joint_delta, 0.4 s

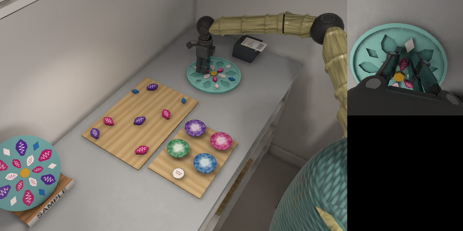R joints 106 53 61 79 103 77 6, 847 -474 830, -1 0 -100, 28 -96 -1, 29. Torso joints 542. Base. Camera 142 542 1823, 45 -51 -74, -75 -66 0

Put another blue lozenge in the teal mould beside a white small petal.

R508501501501502508499500 B500500500
